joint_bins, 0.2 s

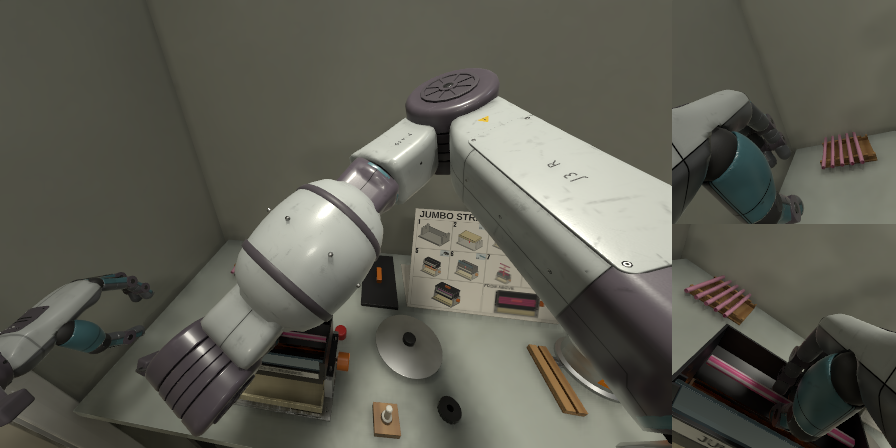R joints 135 13 -116 134 58 -105 145, 536 25 137, 19 -11 -98, 89 -39 22, 10, tips 22 42 153, 30 73 155, 5 73 154. L joints 30 24 17 143 40 -74 16, 598 274 209, 49 -30 -82, -86 1 -51, 46, tips 21 -24 153, 30 -91 155, 6 -91 154. Torso joints 415. Base. Camera 230 -24 587, 81 -23 -54, -27 -96 0

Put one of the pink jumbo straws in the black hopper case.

133 132 137 130 135 126 122 25 128 127 128 128 129 128 128 129 128 128 128 128 128 128 128 128 100 128 128 128 128 128 128 128 128 128 128 128 128 128
